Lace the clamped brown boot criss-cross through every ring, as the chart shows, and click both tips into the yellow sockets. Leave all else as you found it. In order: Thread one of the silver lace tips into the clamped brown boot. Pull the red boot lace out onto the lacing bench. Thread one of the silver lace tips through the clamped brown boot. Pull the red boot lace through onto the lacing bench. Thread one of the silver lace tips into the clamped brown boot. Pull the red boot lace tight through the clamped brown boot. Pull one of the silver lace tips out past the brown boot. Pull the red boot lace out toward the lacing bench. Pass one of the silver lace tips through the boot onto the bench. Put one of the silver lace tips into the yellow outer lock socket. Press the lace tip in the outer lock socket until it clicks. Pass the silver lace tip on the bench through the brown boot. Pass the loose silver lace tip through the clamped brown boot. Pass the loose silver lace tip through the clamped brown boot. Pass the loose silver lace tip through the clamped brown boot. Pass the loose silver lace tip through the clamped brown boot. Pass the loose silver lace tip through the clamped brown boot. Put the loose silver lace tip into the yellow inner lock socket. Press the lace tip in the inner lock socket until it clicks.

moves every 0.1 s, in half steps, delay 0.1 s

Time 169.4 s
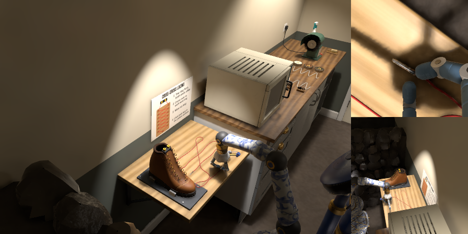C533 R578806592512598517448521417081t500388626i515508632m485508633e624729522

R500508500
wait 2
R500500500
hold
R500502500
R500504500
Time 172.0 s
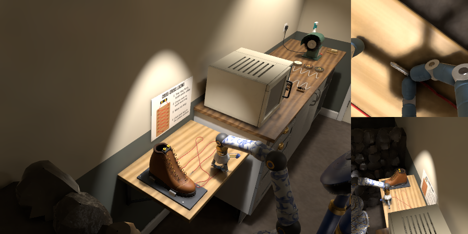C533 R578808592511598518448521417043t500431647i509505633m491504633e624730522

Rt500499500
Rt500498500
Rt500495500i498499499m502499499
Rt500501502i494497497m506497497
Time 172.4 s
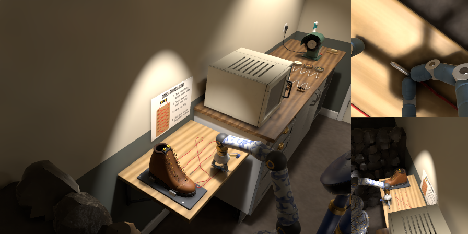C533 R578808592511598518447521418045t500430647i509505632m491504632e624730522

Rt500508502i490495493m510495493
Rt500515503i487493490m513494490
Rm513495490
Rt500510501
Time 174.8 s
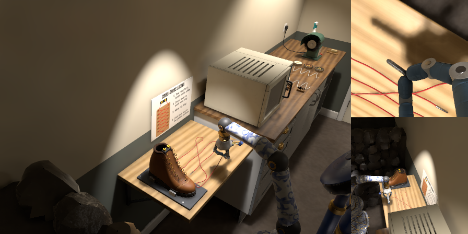C533 R577781591509598518437519425060t500403635i509500631m491499632e625728520

R468460468503568530500
R466464467502576534500
R463466465498580535500
R463466465494582536500
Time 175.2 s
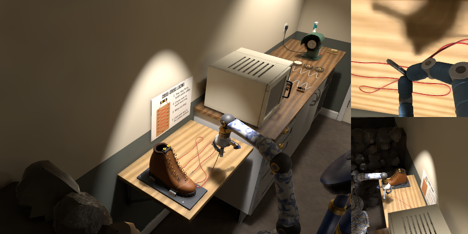C533 R570772584496598518407503465060t500403635i508500631m491499632e627726515

R463466465492580537500
R463466463490580537500
R463466465486580536500
R463466465482580537500
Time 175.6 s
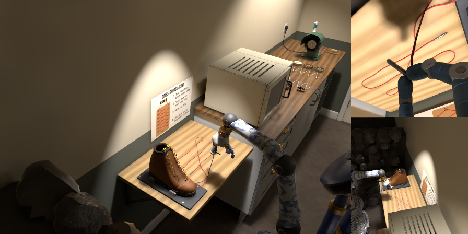C533 R562765577481596518405477522060t500403635i508500631m491499632e629724510

R461466466478578538500
R463466463476576538500
R463466465474576537500
R463466463472576537500
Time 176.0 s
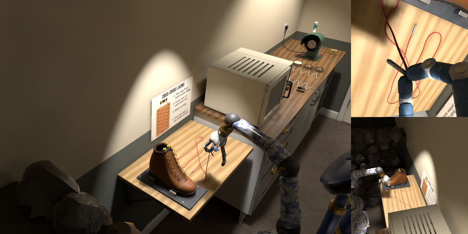C533 R554758569466592518441464572060t500403635i508500631m491499632e632723506

R463468465467574536500
R463466463465572537500
R463466465462572538500
R463468465460568538500
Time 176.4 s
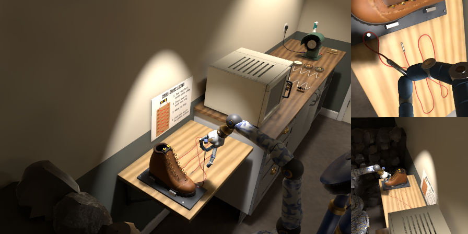C533 R545751562453586518495477597060t500403635i508500631m491499632e634722502

R466474469463560533500
R469486472468550528500
R474510477476536520500
R480534484483522514500
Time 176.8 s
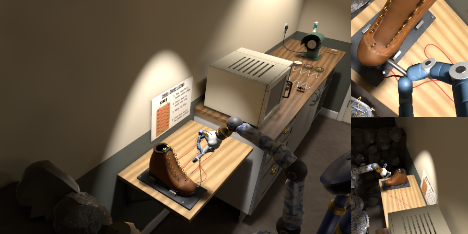C533 R538747555442579519537506593060t500403635i508500631m491499632e637721498

R483554488491510506500
R485564489497504503500
R486570491
R488570493
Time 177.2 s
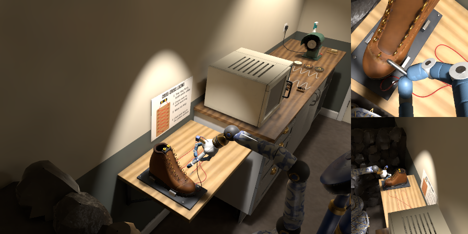C533 R534758553440578518544513589060t500403635i508500631m491499632e639721497

R488570493
R488570491
R488570491
R488566493
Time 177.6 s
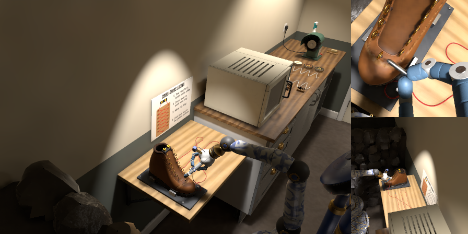C533 R532773551440578518544513589060t500403635i508500631m491499632e638721496

R488554494
R493538496
R498520499
hold
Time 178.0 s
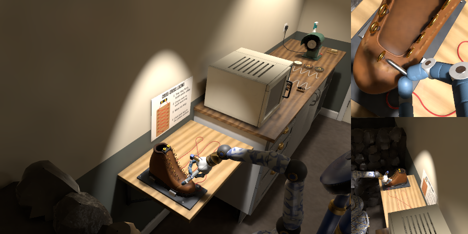C533 R530783550440578518544513589060t500403635i508500631m491499632e636721497

hold
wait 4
R498500499504498499500
R497500497505498497500
R497500497507500496500
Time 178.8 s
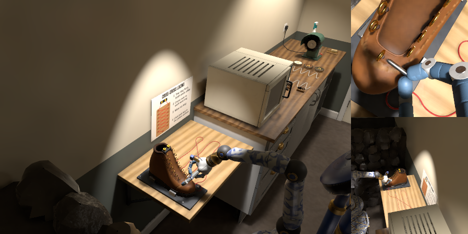C533 R530783550440578519543512589060t500403635i508500631m491499632e636721497

R497498497507500496500
hold
hold
hold
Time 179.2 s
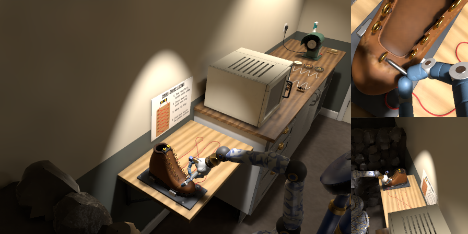C533 R529783549442578522543507590060t500403635i508500631m491499632e636721497

hold
R500500500
R500500498
R497502495501498498500
R494502493
R494502491
R494500491
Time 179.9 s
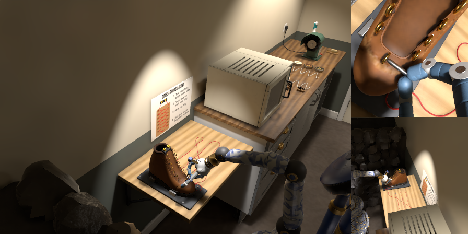C533 R529784549442579522542506590060t500403635i508500631m491499632e635721497

R494498491
R492498492
R492498492
R492500492
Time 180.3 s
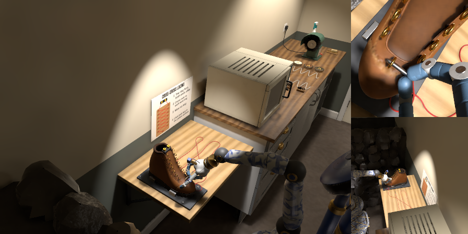C533 R527784547442579522542506590060t500403635i508500631m491499632e635721497

R494500491
R494498491
R494498491
R494500493
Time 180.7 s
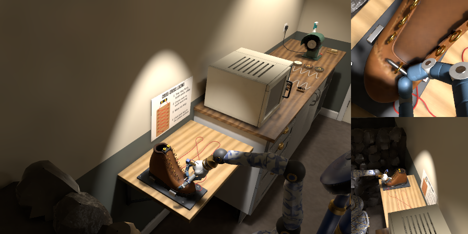C533 R526784545442579522542506590060t500403635i508500631m491499632e634721497

R497500497
hold
hold
R499498496i497500498m503500498
R497498495i499500500m501500500
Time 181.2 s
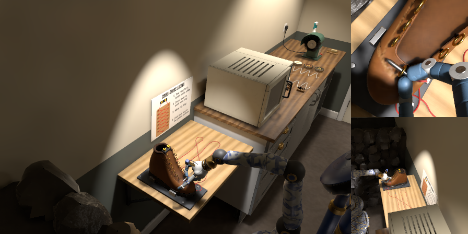C533 R525784544442579522542506590060t500403635i508500631m491499632e634721497

Rt500499500i501500500m499500500
R500498498t500498500i502501500m499501500
R501496498i503501500m498501500
R503494497i504501500m497502500
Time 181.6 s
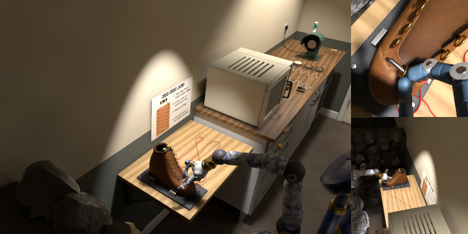C533 R525783543442579522542506590062t500402635i509501632m490499632e634721497

R505492497t500507505i513508500m489509500
R508490498t500512508i520514504m481515503
R512486497t500513509i523517513m475519514
R516482500496500499500t500510506i524517514m477517513
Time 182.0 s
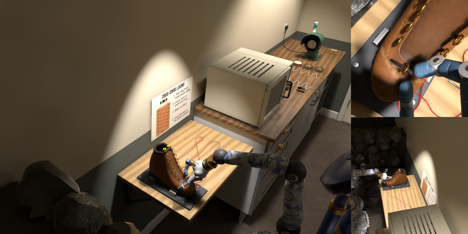C533 R526782543442579522542506590073t500407639i519508632m482506632e635721496

R523480509484502500500t500506504i520513510m480514510
R525478519473504500500i519512504m482512504
R523482521473504500500t500502501i514509501m485509501
R516486515480502501500m490506500
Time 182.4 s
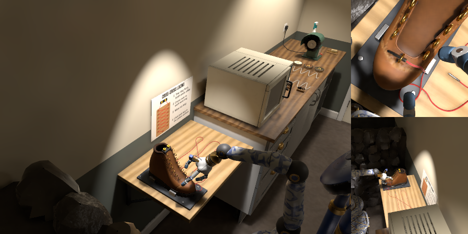C533 R530778544443581515544515589108t500417646i545525646m456525646e637721496

R508492508488500501500t500500501
R503498503t500499500
Rm499501500
Rt500501500
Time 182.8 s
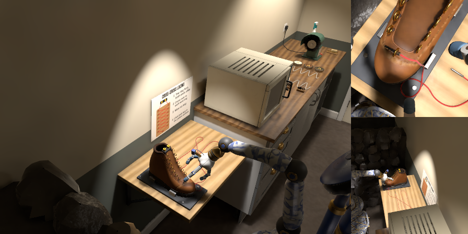C533 R532776546442581507544524587122t500417647i554531647m446531646e637721498

hold
Rt500502499i493496500m507496500
Rt500505502i490494501m510494501
Rt500514505
Rt500514504i491495500m509495500
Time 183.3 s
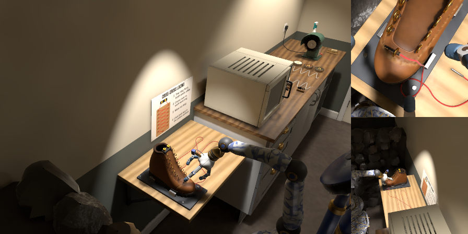C533 R532776546442581507544524587110t500421647i548527647m452528647e636721498

Rt500518504i491495500m509495500
Rt500519502i491495500m508495500
Rt500519501i493496500m507496500
Rt500519500i493496500m507496500
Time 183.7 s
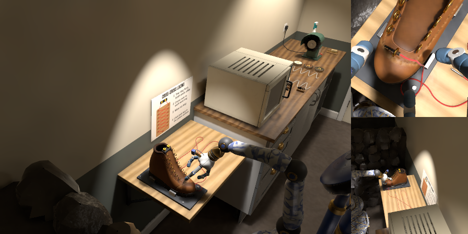C533 R532776546442581507544524587081t500443652i538522647m462522647e636721498

Rt500519499i493496500m507496500
Rt500519497i493496500m506496500
Rt500519496i493496500m506496500
Rt500518495i493496500m506496500
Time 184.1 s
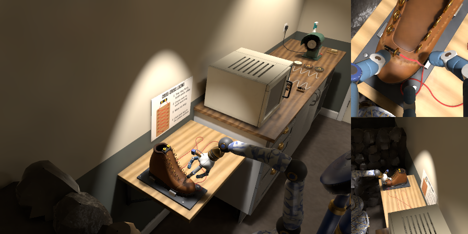C533 R532776546442581507544524587054t500466651i530517647m469518647e636721498

Rt500518494i494496500m507496500
Rt500510498i496497499
Rt500510497
Rt500515491
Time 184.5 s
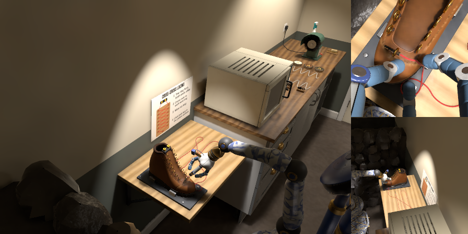C533 R532776546442581507544524587031t500485645i524513647m476514647e636721498

Rt500516491i499500500
Rt500515489
Rt500514488
Rt500513488
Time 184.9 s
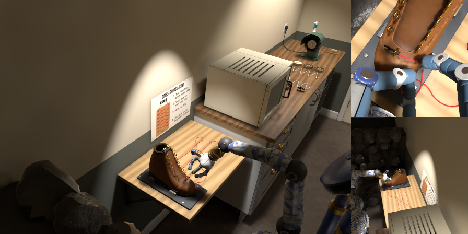C533 R532776546442581507544524587021t500502635i523513647m476513647e636721498

Rt500511489
Rt500510489
Rt500509488
Rt500509490
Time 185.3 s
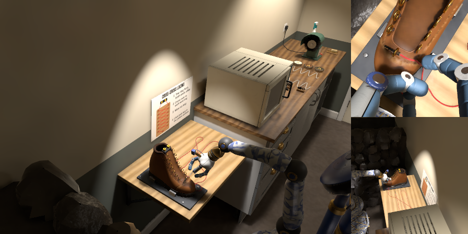C533 R532776546442581507544524587031t500517621i523513647m476513647e636721498

Rt500508491
Rt500505493
Ri495497500m506497500
Rt500501497i496498501m504498501
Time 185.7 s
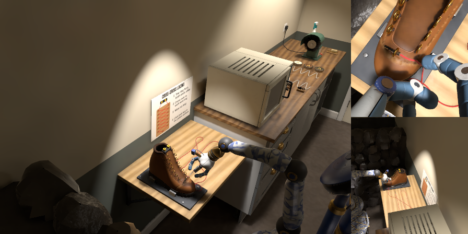C533 R532776546442581507544524587037t500526610i523513647m477513647e636721498

Rt500501497i496498501m504498501
Rt500501497i496498501m504498501
Rt500501497i496498501m504498501
Rt500500497i496498500m505497500
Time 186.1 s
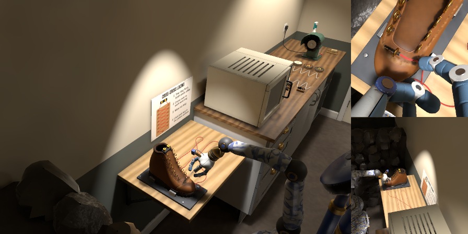C533 R532776546442581507544524587030t500527606i518511648m481511648e636721498

Rt500500497i495497500m506497499
Rt500500497i494497499m506496498
Rt500500497i494496499m506496498
Rt500501497i494496498m506496498
